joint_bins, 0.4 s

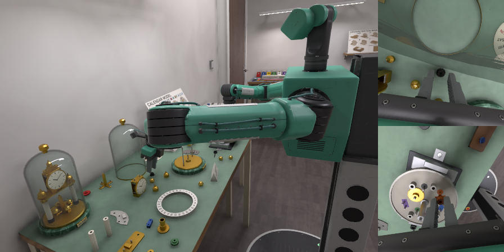R joints 61 56 -61 129 -94 99 -51, 427 -223 932, -6 10 -99, -87 -50 0, 12. L joints 99 43 -113 97 -97 64 -122, 657 243 889, 23 0 -97, 2 -100 0, 26. Torso joints 607. Base. Camera 110 935 1383, 42 -84 -34, -90 -42 -7

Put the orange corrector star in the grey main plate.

125 128 126 128 124 125 127 0 128 128 128 128 128 128 128 61 128 128 128 128
